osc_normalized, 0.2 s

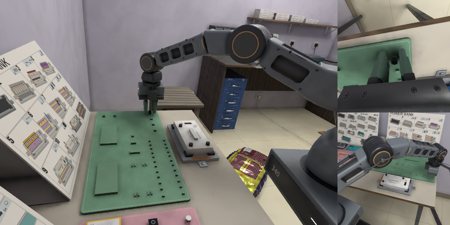R 543 -374 829, 0 1 -100, -99 -16 0, 22. Base. Camera 555 385 1192, -10 -89 -44, -99 7 9

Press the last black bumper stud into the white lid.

[0.000, 0.000, 0.000, 0.000, 0.000, 0.000, 0.99, 0.000, 0.000, 0.000]
